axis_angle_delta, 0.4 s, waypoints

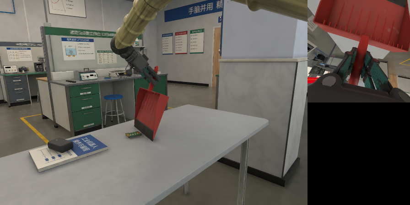R 941 -462 266, -21 -67 -72, 95 -30 0, 21. Camera 223 214 375, 71 -67 -22, -69 -73 -3

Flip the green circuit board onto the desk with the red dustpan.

position: 0.4 1.1 0.4; rotation: -0.95 0.30 0.01 2.3; gripper: 0.0
